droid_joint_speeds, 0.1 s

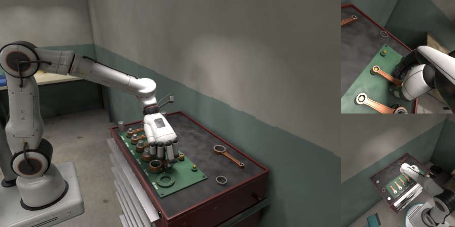R joints 7 3 115 -62 76 80, 517 -184 39, 0 2 -100, 0 -100 -2, 28, tips 21 41 177, 33 90 178, 9 91 178, -15 58 86, -31 57 76. Torso joints 475. Base. Camera 197 -810 562, 44 80 -41, 87 -48 -1

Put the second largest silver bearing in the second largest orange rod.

[0.00, -0.02, -0.04, 0.00, 0.06, -0.07, 0.79, 0.000, 0.000, 0.000, 0.000, 0.000, 0.000, 0.000, 0.000, 0.000, 0.000, -0.002, 0.016, 0.000, 0.000, 0.000, 0.000, 0.000, 0.000, 0.00]
